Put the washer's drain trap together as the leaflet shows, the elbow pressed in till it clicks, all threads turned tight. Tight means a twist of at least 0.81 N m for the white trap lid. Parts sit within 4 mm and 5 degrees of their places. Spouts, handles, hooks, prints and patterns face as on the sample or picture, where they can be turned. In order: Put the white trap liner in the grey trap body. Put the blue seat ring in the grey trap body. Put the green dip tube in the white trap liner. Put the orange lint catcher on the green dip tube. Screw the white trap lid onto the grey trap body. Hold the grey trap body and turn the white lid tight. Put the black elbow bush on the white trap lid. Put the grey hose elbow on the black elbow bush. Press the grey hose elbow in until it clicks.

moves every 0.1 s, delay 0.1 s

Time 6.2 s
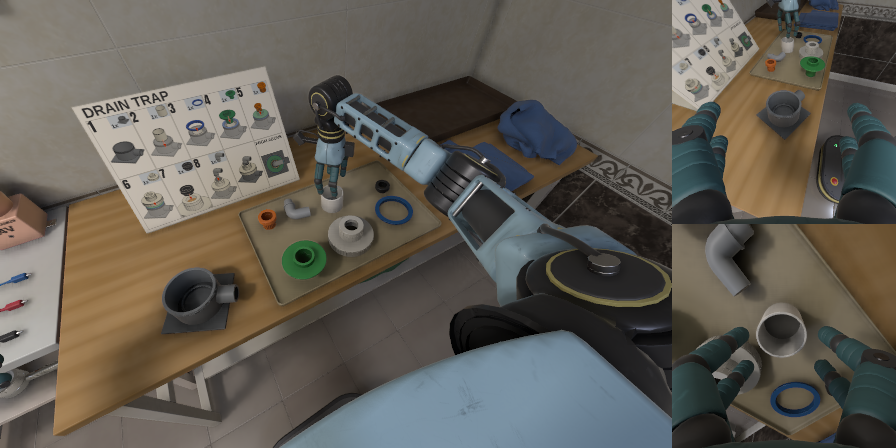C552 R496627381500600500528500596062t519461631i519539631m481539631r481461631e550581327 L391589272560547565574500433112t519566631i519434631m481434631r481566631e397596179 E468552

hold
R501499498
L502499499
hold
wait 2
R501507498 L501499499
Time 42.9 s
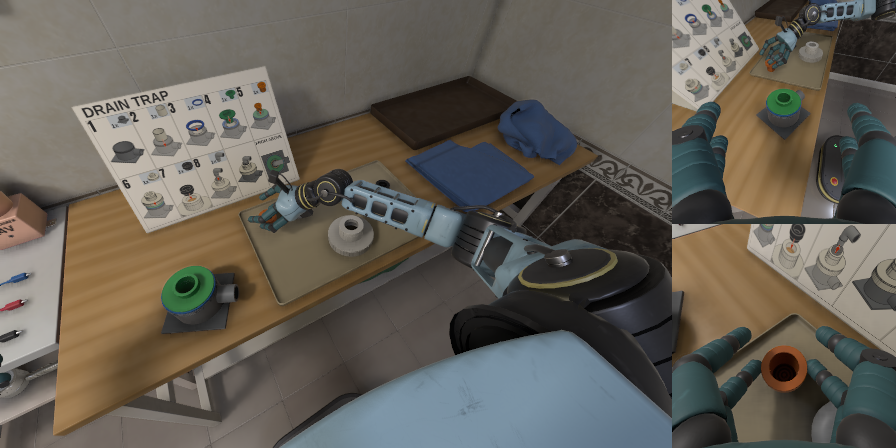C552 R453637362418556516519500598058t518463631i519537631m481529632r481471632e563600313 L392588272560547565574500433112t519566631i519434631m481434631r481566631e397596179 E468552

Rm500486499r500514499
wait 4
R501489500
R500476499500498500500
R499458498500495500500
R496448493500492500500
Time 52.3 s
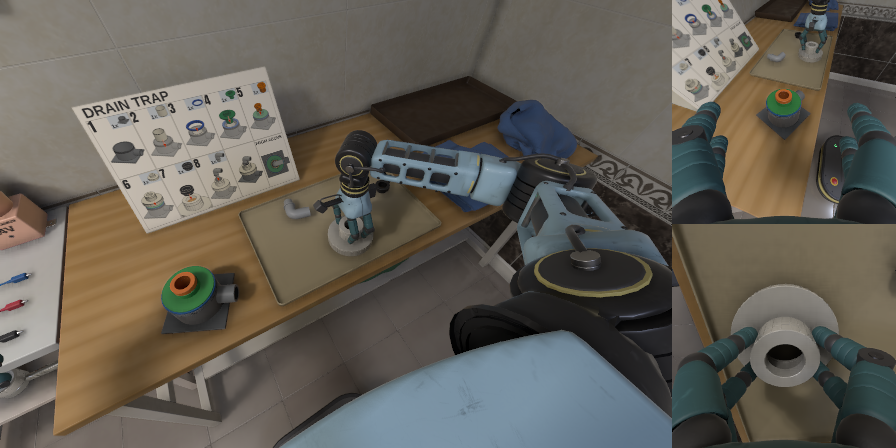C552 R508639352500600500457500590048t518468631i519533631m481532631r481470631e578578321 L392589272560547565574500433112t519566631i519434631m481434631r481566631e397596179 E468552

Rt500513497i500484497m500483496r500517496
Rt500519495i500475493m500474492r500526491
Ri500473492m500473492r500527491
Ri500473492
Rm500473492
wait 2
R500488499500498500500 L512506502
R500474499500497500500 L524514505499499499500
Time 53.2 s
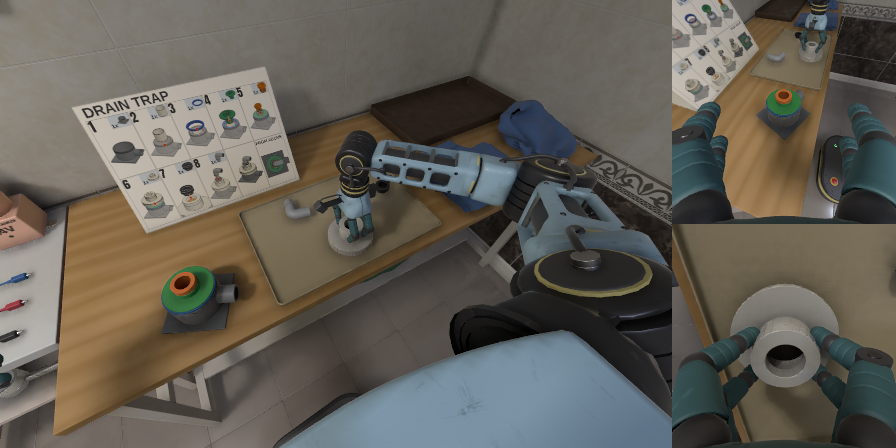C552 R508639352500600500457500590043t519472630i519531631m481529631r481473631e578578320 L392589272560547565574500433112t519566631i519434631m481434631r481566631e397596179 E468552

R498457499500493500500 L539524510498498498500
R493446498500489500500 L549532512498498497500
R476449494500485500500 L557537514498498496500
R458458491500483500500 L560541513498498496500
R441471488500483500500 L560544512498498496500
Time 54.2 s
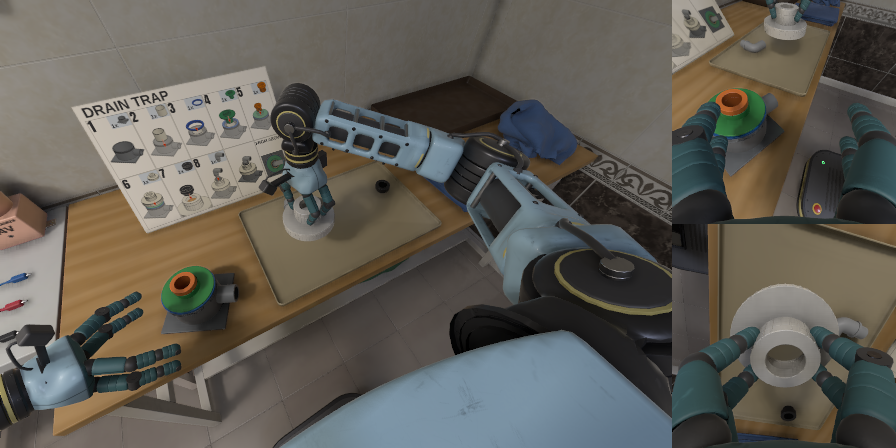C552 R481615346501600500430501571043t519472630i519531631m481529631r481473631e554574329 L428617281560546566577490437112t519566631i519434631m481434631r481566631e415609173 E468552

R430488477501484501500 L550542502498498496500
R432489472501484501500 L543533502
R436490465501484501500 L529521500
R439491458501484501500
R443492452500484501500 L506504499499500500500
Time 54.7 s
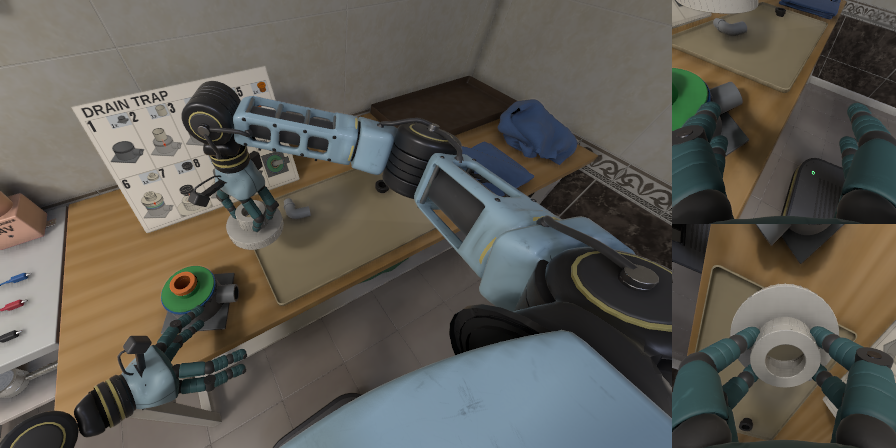C552 R453611337501600500416501554043t519472630i519531631m481529631r481473631e528568328 L447632282560545566578485439112t519566631i519434631m481434631r481566631e425613171 E468552

R447492448500484501500
R451496446500484501500
R454500447500484501500
R461507453500486501500
R469511463500489501500
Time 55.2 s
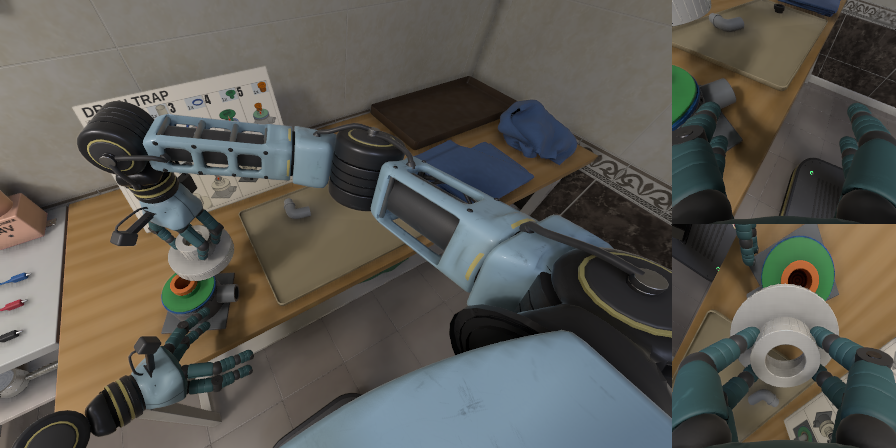C552 R432609318501600500406501535043t519472630i519531631m481529631r481473631e507565319 L448634283560545566578484439112t519566631i519434631m481434631r481566631e426613171 E468552

R481509476500493501500
R491506488
hold
hold
hold
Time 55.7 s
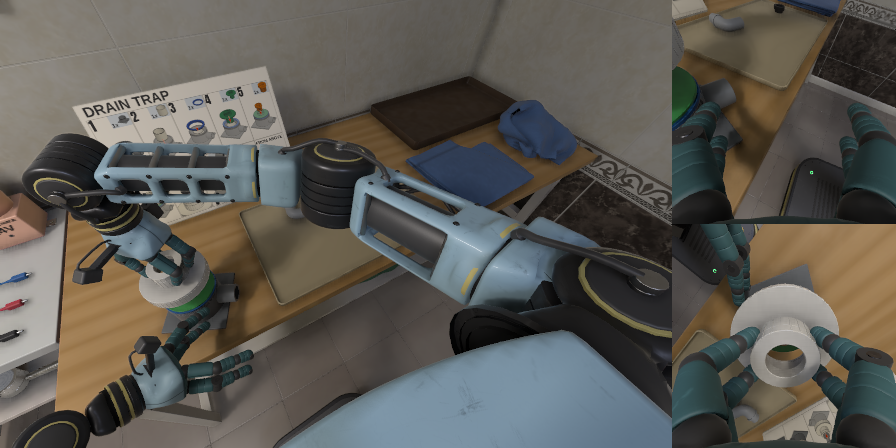C552 R424612308501600500403501525043t519472630i519531631m481529631r481473631e500565312 L448634283560545566578484439112t519566631i519434631m481434631r481566631e426613171 E468552

R501499499
R501500499 L502500500
R502504500 L504503503
R503511501500500501500 L507507506
R503518501 L510510508
R503524500 L510511509
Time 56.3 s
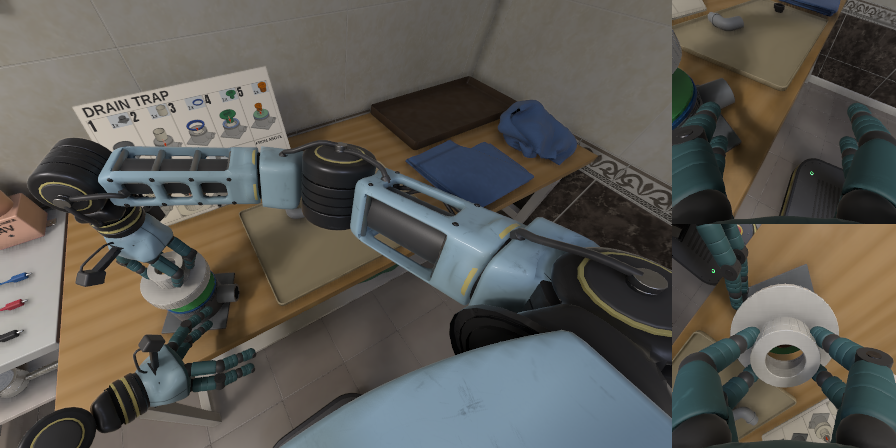C552 R424614308500600500403500525043t519472630i519531631m481529631r481473631e500566312 L449635284561545566578484439112t519566631i519434631m481434631r481566631e427613172 E468552

R502526500 L509512507
R502525499e500516496 L507512505
R502522499e500514496 L504511503
R501517499 L503509501
R501511500
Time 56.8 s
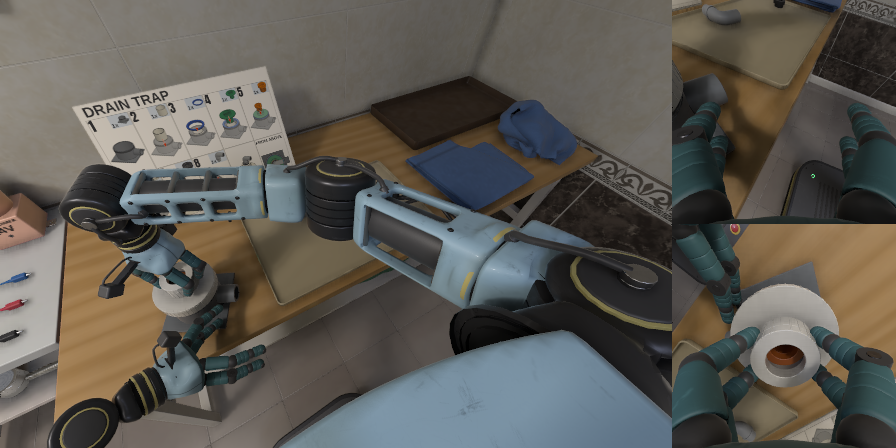C552 R424624308500600500403500525043t519472630i519531631m481529631r481473631e501571312 L452640286561545566578484439112t519566631i519434631m481434631r481566631e428615174 E468552

L501503500
hold
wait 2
L501503500
L501505500
L501506500m500501500
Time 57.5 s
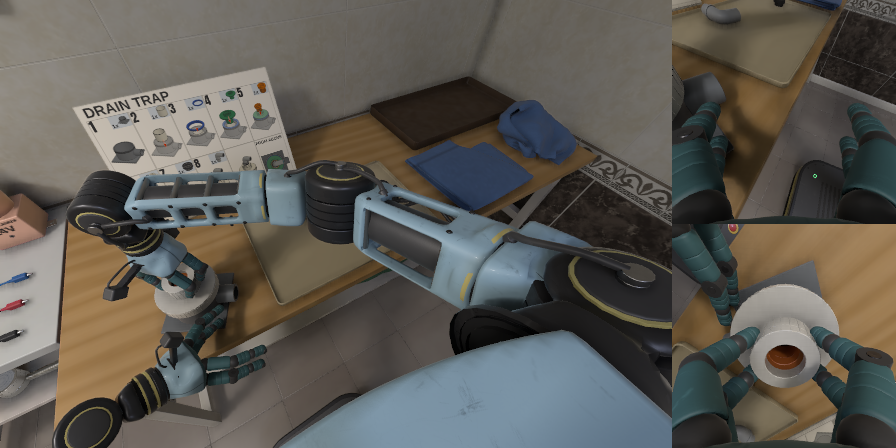C552 R424626308499600500403499525043t519472630i519531631m481529631r481473631e500572312 L451641287560545566578486439112t519566631i519434631m481434631r481566631e428615175 E468552

Ri501473491m501474491r501525491 L501507500
Ri501474491m501474491r501525491
Ri501474492m501474492r501525492 L501507500
Ri501474492m501474492r501525492 L501507500498500497500m500500501
Ri501474492m501474491r501525491
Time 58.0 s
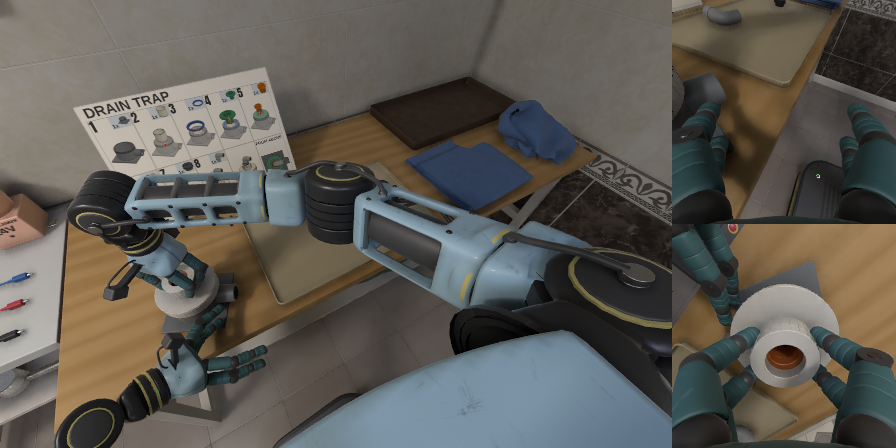C552 R423626309499600500403499525043t519472630i519530631m481529631r481473631e500572312 L451641287559545567578488439112t519566631i519434631m481435631r481566631e428615175 E468552

Ri501474492m501474491r501525491
Ri501474492m501474492r501525492
Ri501474492m501474492r501525492 Lm500499500
Ri501474492m501474492r501525492
Ri501474492m501474492r501525492
R501502500500504500500i501474492m501474492r501525492 L501507501m500499499
R501502500499512500500i501474492m501474492r501525492 L501508501
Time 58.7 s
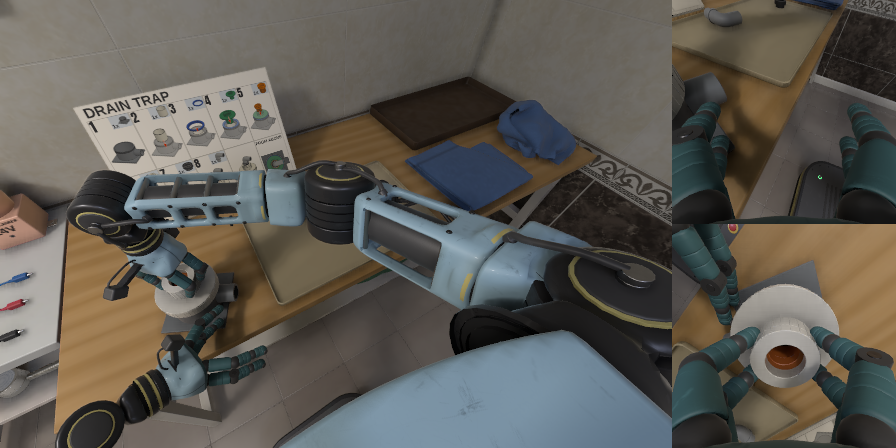C552 R423626309499600500403499525043t519472630i519530631m481529631r481473631e500572312 L451641287559544568578489439112t519566631i519434631m481435632r481566631e429615174 E468552

R501502500499527500500i501474492m501474492r501525492 Lm500498499
R501502500499547500500i501474492m501474492r501525492
R501502500499563500500t499515497i501474492m501474492r501525492
R501502500499572500500i501474492m501474492r501525492
R501503501499576500500i501474492m501474492r501525492
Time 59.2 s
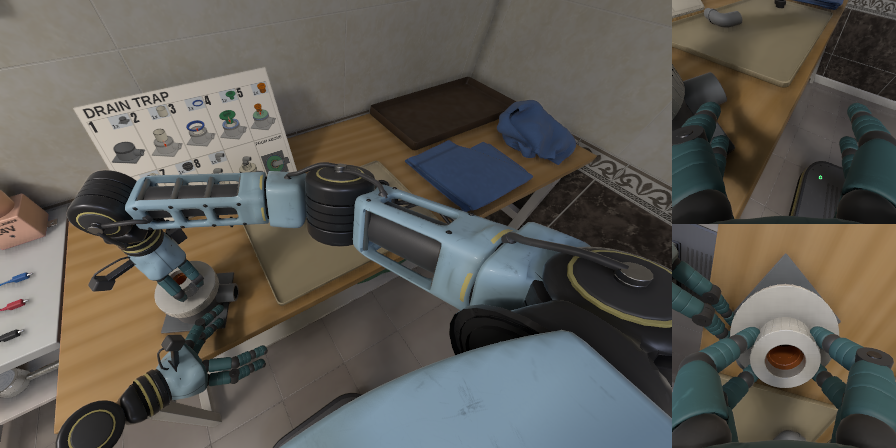C552 R423626309499600500428499569043t519471630i519530631m481529631r481473631e500573312 L451641287559544568578490439112t519566631i519434631m481435631r481566631e429615174 E468552

R501503501500577500500i501474492m501474491r501525492e500510496
R501503501500578500500i501474492m501474491r501525492 L501508501m500497499
R501503501499578500500t500516496i501474492m501474491r501525492
R501503501499578500500i501474492m501474491r501525492
R502503502499578500500i501474492m501474492r501525492e499511495
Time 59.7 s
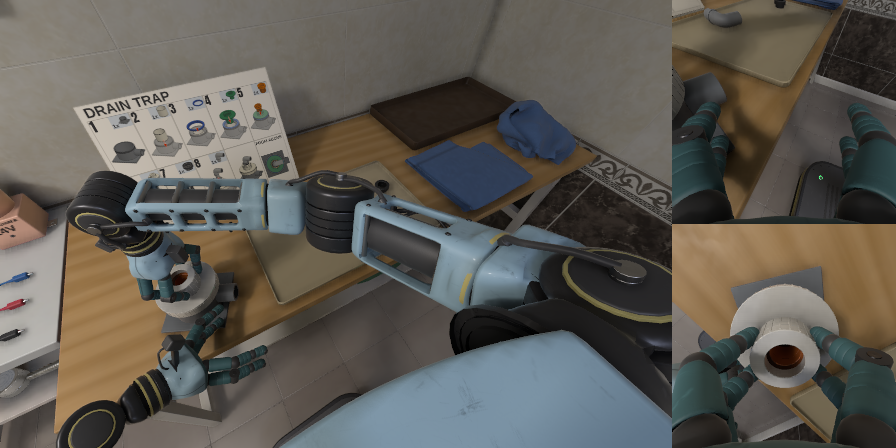C552 R423626309499600500522500598043t519471631i519530631m481529631r481473631e500576311 L451641287559544568578490439112t519566631i519434631m481435631r481566631e429615175 E468552

R502503502500578500500i501474492m501474492r501525492
R502503502500578500500i502474491m501474491r502526491
R502503502500578500500i502474492m502475492r502526491
R502503502499578500500i502474492m502475492r502525492 Lm500496499
R502503502499578500500i502475492m502475492r502526491
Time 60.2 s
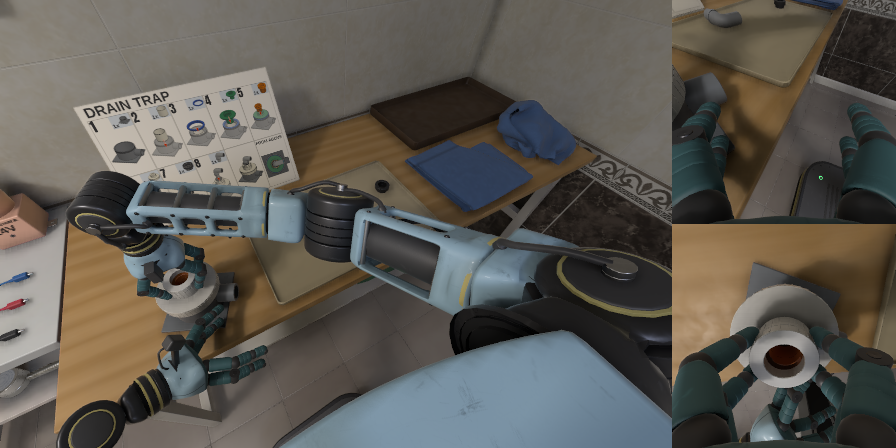C552 R423626309499600500595501530043t519471631i519530630m481528630r481472631e500579309 L451641287559544568578490439112t519566631i519434631m481435631r481566631e429615175 E468552

R502503501499578500500i502475492m502475492r502526492
R502503501500578500500i502475492m502475492r502526491e500502499 Lm500496498
R502503501500577499500i502475492m502475492r502526491
R502503501499577499500t499517496i502475492m502475492r502526491e500499500
R502503501499578500500i502475492m502476492r502526491 Lm500495498
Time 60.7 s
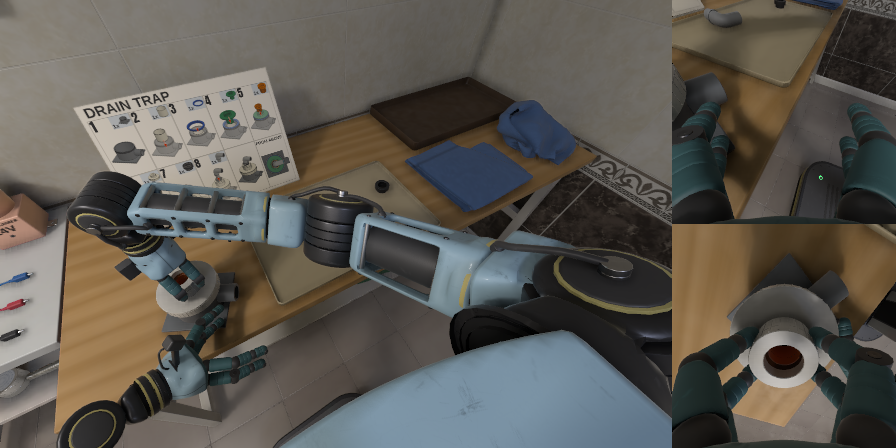C552 R423626309499600501574501433042t519471631i519529630m481528630r481472631e500581307 L451641287559544568578490439112t519566631i519434631m481435631r481566631e429615175 E468552

R502503501499578500500i502475492m502476492r502526491e501502500
R502503500499578500500i502476492m502475492r502526491e501501501 Lm500495498
R502503500499578499500i502476492m502475492r502526491
R502503500499578499500i502476492m502475492r502526491e500498501 Lm500495498
R503503500499578500500i502476493m502475492r502526491
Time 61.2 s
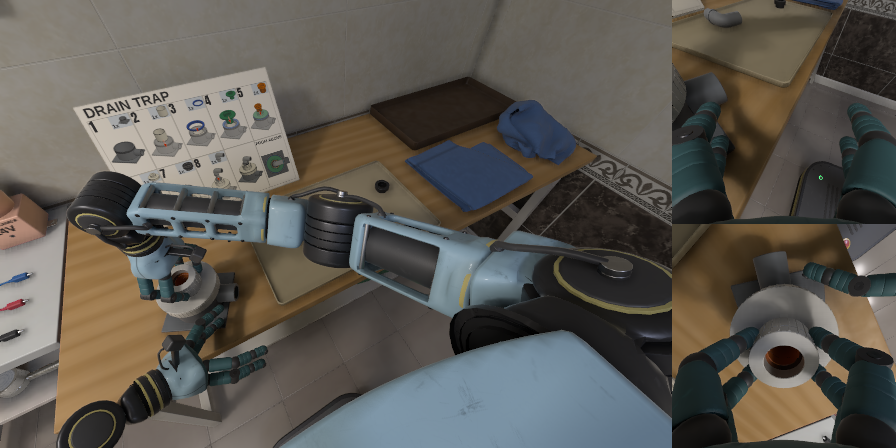C552 R423626309499600501479500402042t519471631i519529630m481528630r481472631e499581307 L451641287559544568578490439112t519566631i519434631m481435631r481566631e429615174 E468552

R503503500499578500500i502476493m502475492r502526491 Lm500494498
R502503500499570500500i502476493m502475492r502526491
R502502499499556500500i502475492m502475492r502526491
R502502499499539500500i502475492m502475492r502526491
Ri502475492m502475492r502526491 Lm500494497
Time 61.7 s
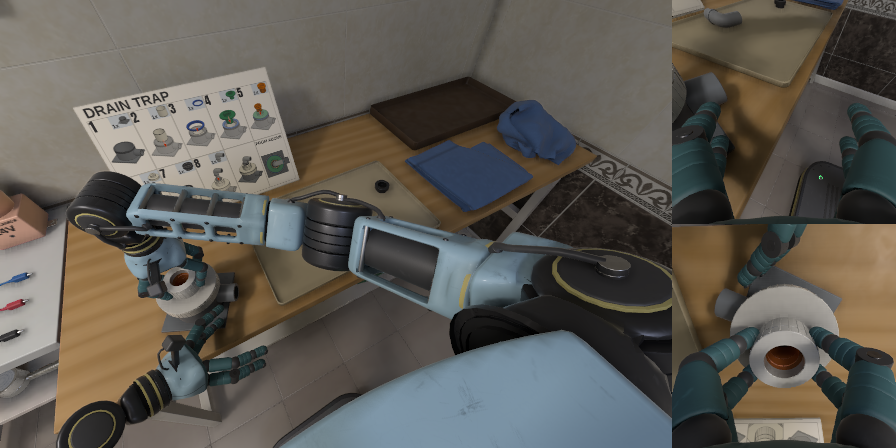C552 R423626309500600501409500458042t518471631i519530630m481529631r481472631e499582306 L451641287559544568578490439112t519566631i519434631m481435631r481566631e429615174 E468552

Ri502475492m502474491r502526491
Ri502475492m502474491r502526491
Ri502475492m502474491r502526491 Lm500493497
Ri502475492m502474491r502526491
Ri502475492m502474491r502526491
Rt500508498i501487497m501487497r501513497
R502501499500499500500t500499500i500499500m500499500r500499500
R501500499500496500500t500498500i500502500m500502500r500498500
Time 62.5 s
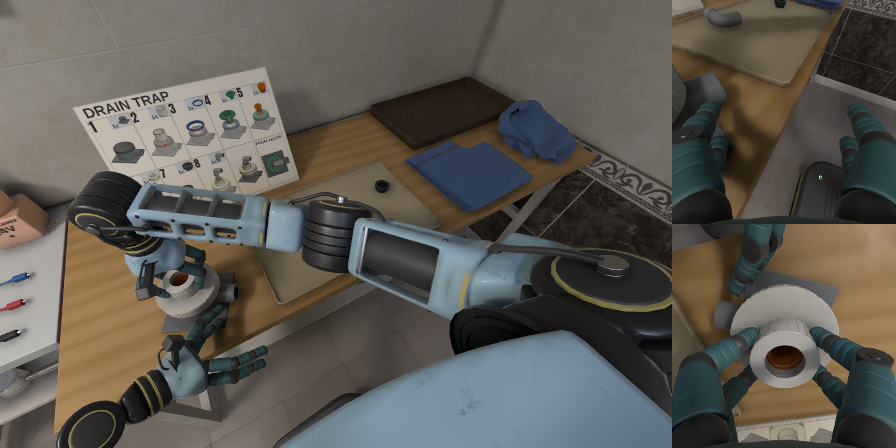C552 R423626309500600500405500470043t518471631i519530630m481529631r481472631e499583306 L451641287559544568578490439112t519566631i519434631m481435631r481566631e429615174 E468552

R501499499500492500500t500496500i500504500m500503500r500496500
R501499499499483500500t500494500i500505500m500505500r500493500 Lm500493498
R501499500499472500500i500505500m500505500r500493500
R500499501500459500500i500502500m500504500r500494500 Lm500493498
R500500502500446500500m500502500r500498500
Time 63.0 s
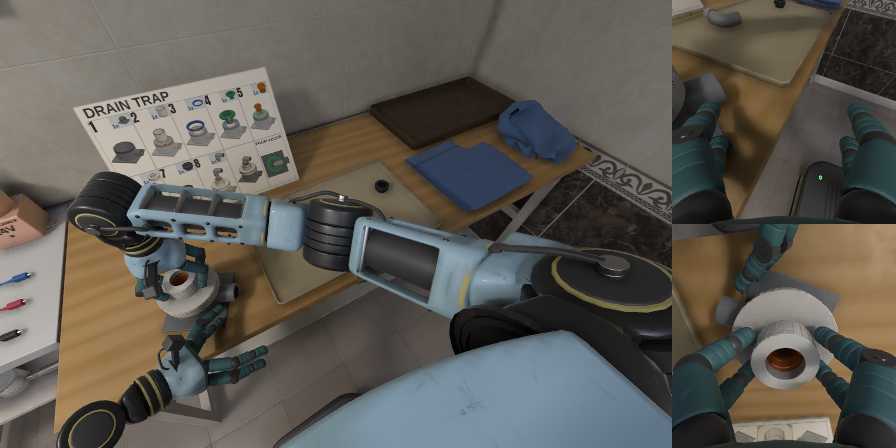C552 R424626309499600500410500456054t519465631i519536630m481535631r481466631e499582307 L451641287559544568578490439112t519566631i519434631m481434631r481566631e429615174 E468552

R500500502500436500500
R500500501500430499500m500499500
R500501501500428499500
R500501501500427500500 Lm500494497
R500501502500427500500
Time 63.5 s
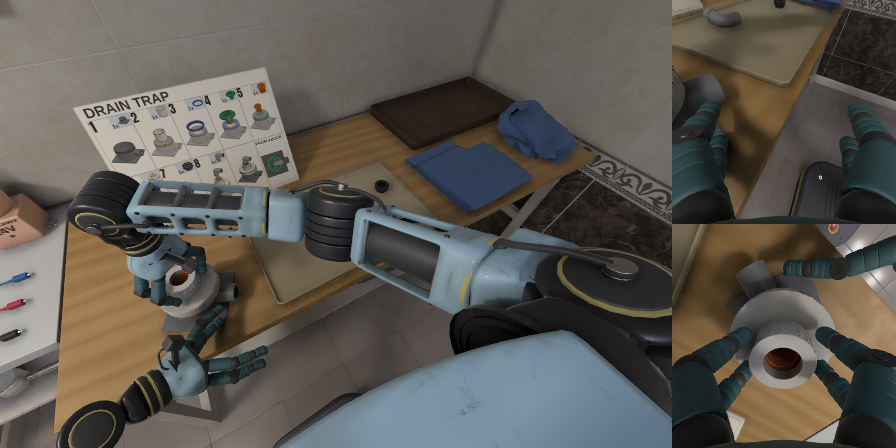C552 R424626309500600500472500404056t519464631i519536630m481537631r481463631e499579309 L451641287559544568578490439112t519566631i519434631m481434632r481566631e429615174 E468552

R500500502500427500500 Lm500494496
R500501501500427500500e500494503
R500501501500428500500
R500501501500428500500
R500500501500427500500
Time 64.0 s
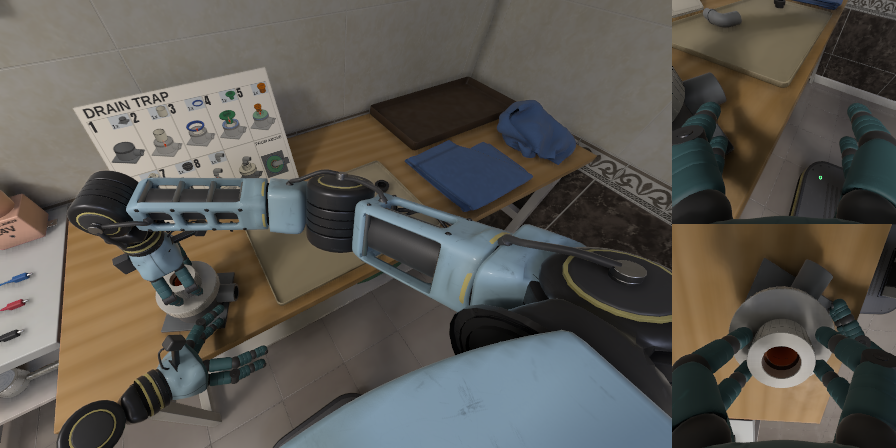C552 R424626309500600500565500424056t519464631i519536630m481536631r481463631e500576311 L451641287559544568578490439112t519566631i519434631m481434630r481566631e429615174 E468552

R500500501500427500500 Lm500494498
R500500501500427500500
R500501501500427500500
R500501501500427500500
R500500501500427500500e500498501
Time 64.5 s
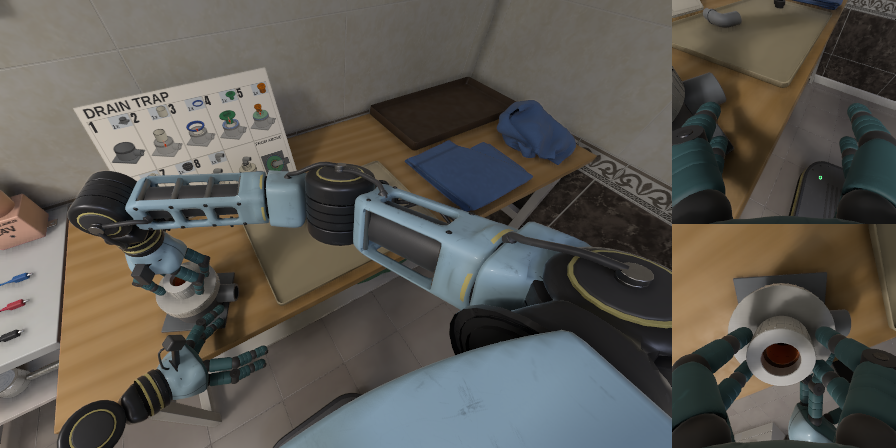C552 R424626309500600500599500513056t519464631i519536630m481536631r481463631e500573312 L451641287559544568578490439112t519566631i519434631m481434631r481566631e429615175 E468552

R499501501500428500500 Lm500494498
R499500501500428500500
R499501501500427500500 Lm500495498
R500500501500427500500 L500509501
R501501502500427500500 Lm500495498
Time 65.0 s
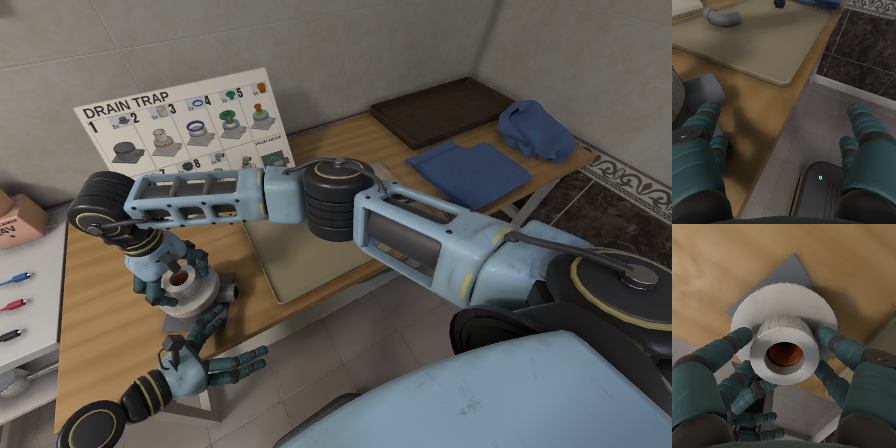C552 R424626309500600500544500590056t519464631i519536630m481536631r481463631e500571312 L451641287559544568578490439112t519566631i519434631m481434631r481566631e429615175 E468552

R500500502500427500500
R500501501500427500500
R499500501500427500500
R500501501500427500500
R500501501500427500500
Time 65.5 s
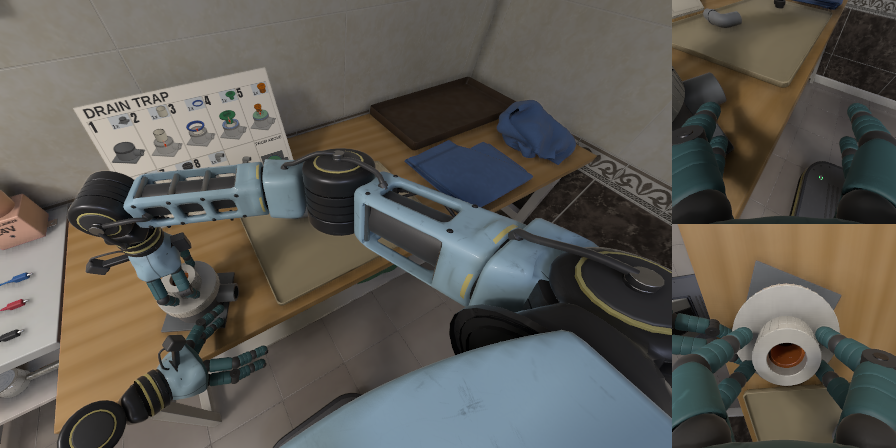C552 R424626309500600500449499586056t519464631i519536630m481536631r481463631e500568313 L451641287559544568578490439112t519566631i519434631m481434631r481566631e429615175 E468552

R500501501500427499500
R500501501500439499500
R500501502500460499500
hold
Lm500495499
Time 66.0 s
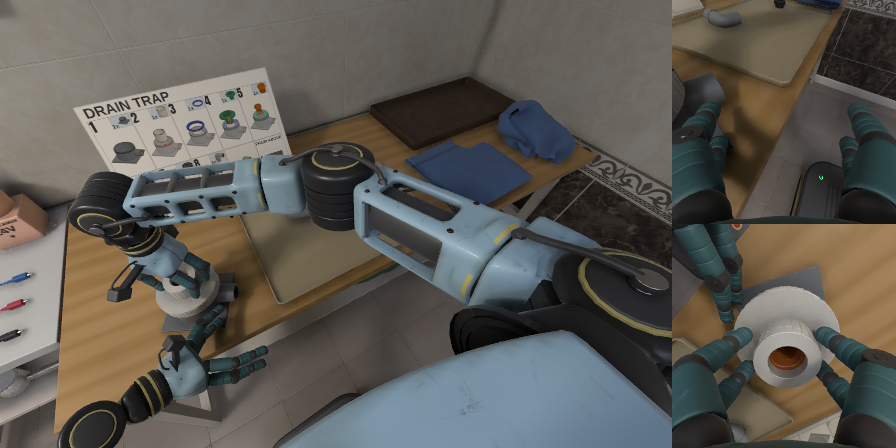C552 R424626309500600500401500515056t519464631i519536630m481536631r481463631e500567314 L451641287559544568578490439112t519566631i519434631m481434631r481566631e429615174 E468552

R499500501
hold
hold
R498501502499501500500t500511500i500489500m500489500r500511500
R497501503t500508500i500487499m500487499r500513499 Lm500495497
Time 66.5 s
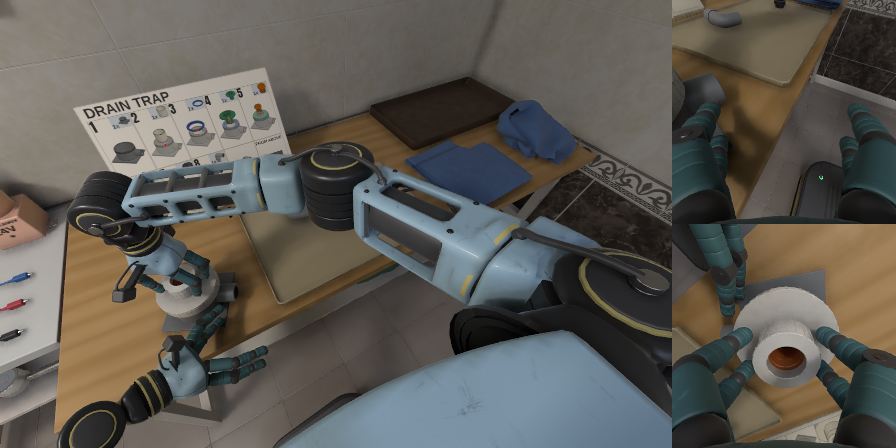C552 R424626309500600500400500509056t519464631i519536630m481536631r481463631e499566314 L451641287559544568578490439112t519566631i519434631m481434632r481566631e429615174 E468552

R497501503499502500500t500503500i500496500m500500501r500504500
R499501503500503500500t500502500i500497500m500496500r500504500
R499503503500508500500t500516496i500478494m500477494r500525493
R500505503500512500500t500529490i500461483m500458482r500542482
R499506502500518500500t500534485i500453474m500452474r500549473 L499508501m500496498
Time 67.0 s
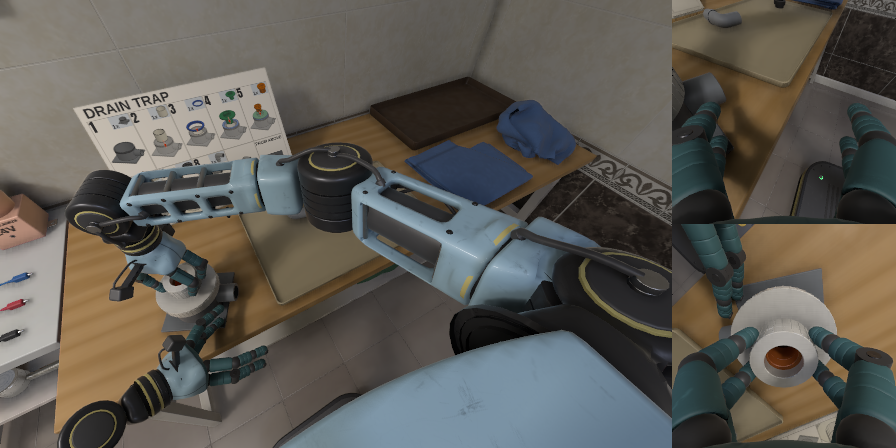C552 R423626309500600500401500512042t519471631i519529631m481530631r481470631e499566313 L451641287559544568578490439112t519566631i519434631m481433631r481566631e429615175 E468552

R499508502500524500500t500532486i500454475
R499508502500540500500t499530487i500456476m500455476r500546475e500509498 L499509501
R499507502499556500500t499529488i500456477m500456477r500545476 Lm500497498
R499507502499569500500i500457478m500456478r500544478
R499507502499575500500
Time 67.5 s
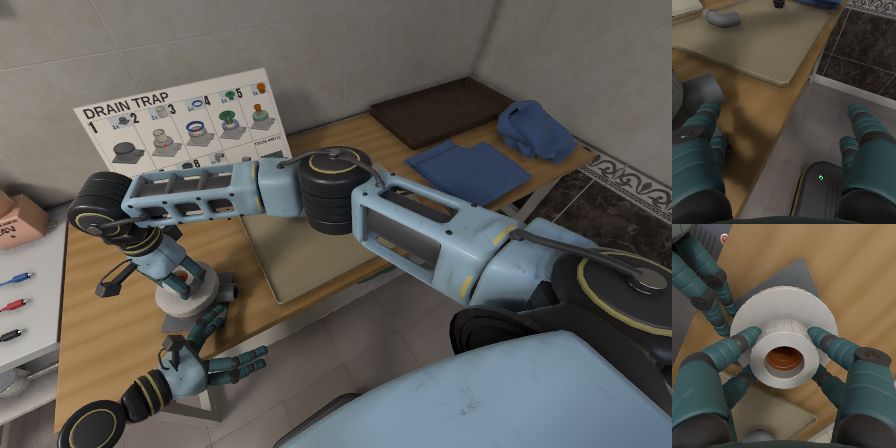C552 R422626309499600500413499550038t519473630i519528630m481529631r481471630e498568313 L451641287559544568578490438112t519566631i519434631m481433630r481566631e428616175 E468552

R500507502499577500500 Lm500498499
R500507502499578500500 Lm500498500
R500507502499578500500t499528489m500457478
R500507502499578499500 Lm500498500
R500507502499578500500
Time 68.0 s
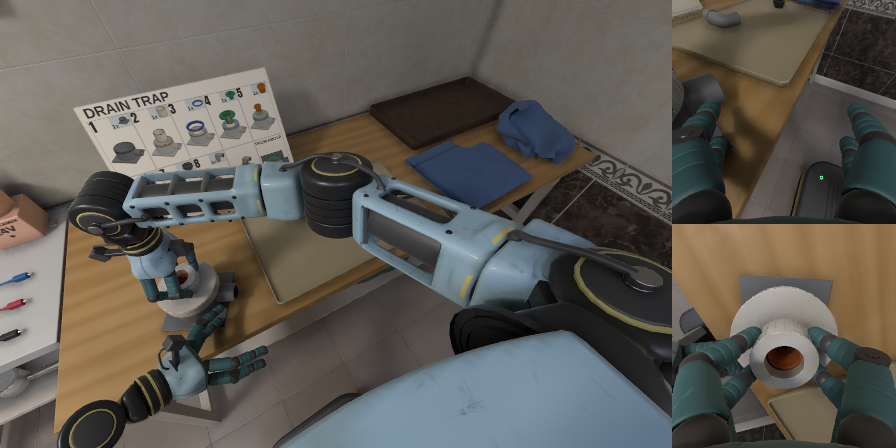C552 R423626309499600500497500600039t519473630i519528630m481529631r481471630e499569313 L451641287559544568578490438112t519566631i519434631m481433630r481566631e428616175 E468552

R500507502499577500500e499511497
R500507501499577500500 Lm500498500
R500508501499578500500r500543478
R500507501499578500500
R500507501499578500500
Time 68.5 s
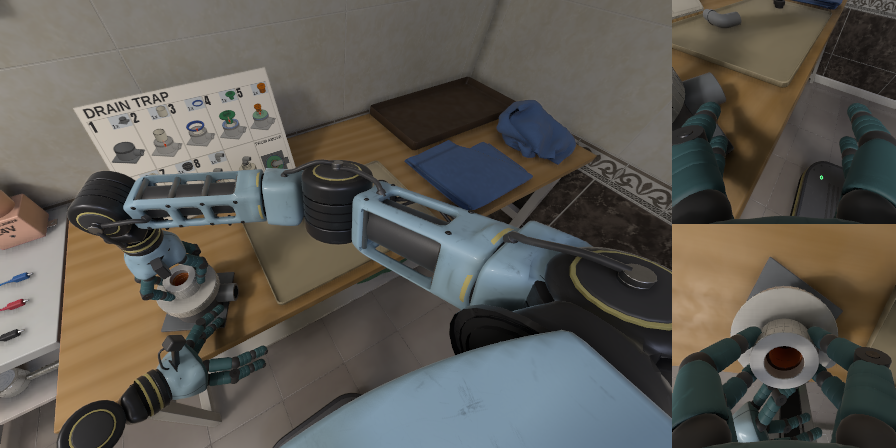C552 R423626309500600500585500553039t519473630i519528630m481529631r481471630e499572312 L451641287559544568578490438112t519566631i519434631m481433631r481566631e428615175 E468552

R500507501499578500500
R499507501499578500500
R499507501499578500500 Lm500499499
R499508501499577500500
R499508501500577500500e501513495
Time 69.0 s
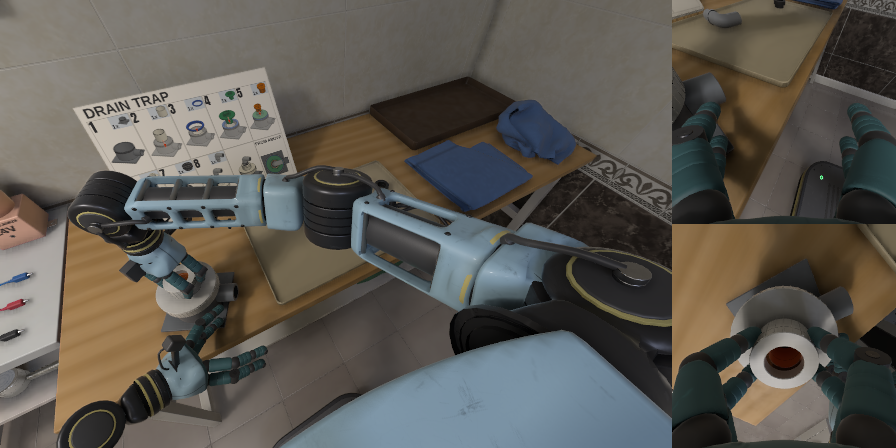C552 R423627309500600500589500454039t519473630i519528630m481529631r481471630e499574311 L451641287559544568578490439112t519566631i519434631m481433631r481566631e428615175 E468552

R499507501500575500500
R499507501500565500500
R499507501499553500500
R499507501500543500500
R499507501500538500500
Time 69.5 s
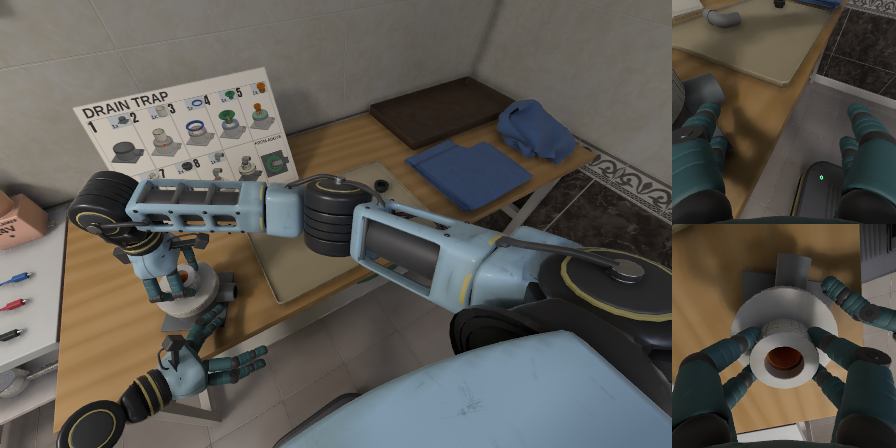C552 R423626309500600500516500401039t519473630i519528630m481529631r481471630e499577310 L451641287559544568578490439112t519566631i519434631m481433630r481566631e428615175 E468552

R498507501500536500500i501457478m501456478r501544478
R498507500499535500500t499530488i501457477m501456477r501545476 Lm500501501
R498501501500492500500i500456477m500455476
Lm500506503
Lm500508504
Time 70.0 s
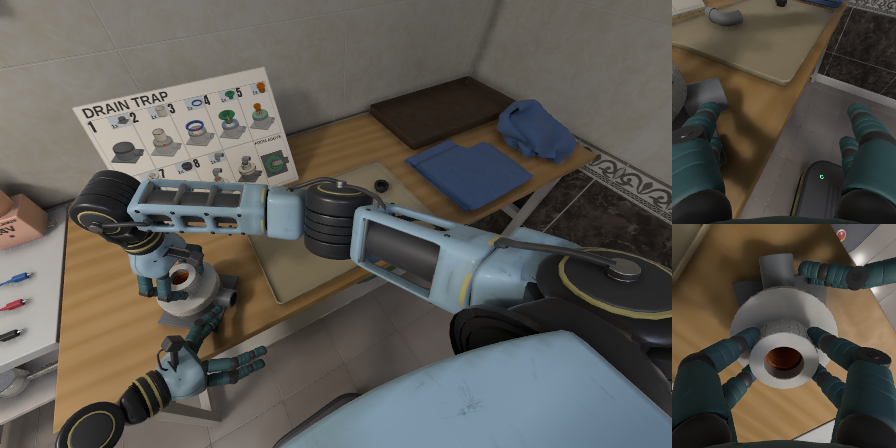C552 R423626310499600500479500402039t519472630i519527630m481529631r481471630e499578309 L450641287558545568579490439112t519566631i519434631m481428628r481566631e428615174 E468552

Lm500509504
Lm500510504
R502502502 Lm500510504
Ri500457477m500456477r500544477 Lm500511505
R502503502500500500500t499528489i500457478m500457478 Lm500512505
R502507502500504500500 L502509499m500513505
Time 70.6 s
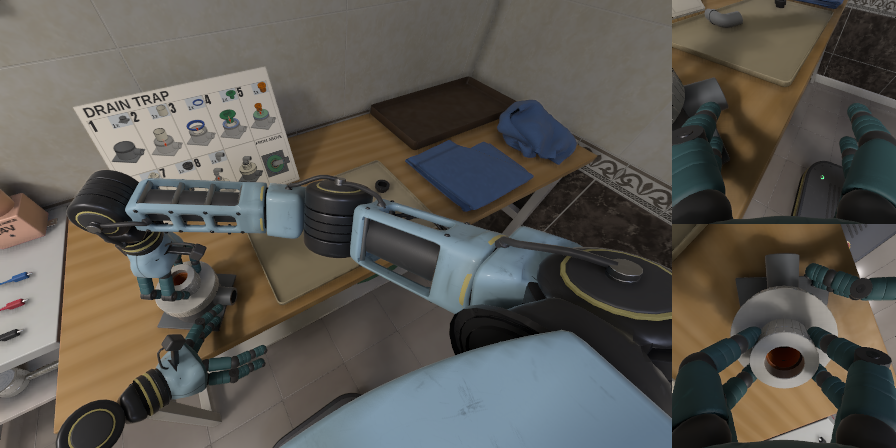C552 R423626309499600500493500400038t519473630i519528630m481529631r481471630e500577309 L451641287559544568578491439112t519566631i519434631m481429629r481566631e429615175 E468552

R502509502500507500500 Lm500514505
R502509502500510499500 Lm500515505
R502509502500512499500 Lm500516505
R502509502500514499500 L502509500m500517505
R501509502500513500500 Lm500518505
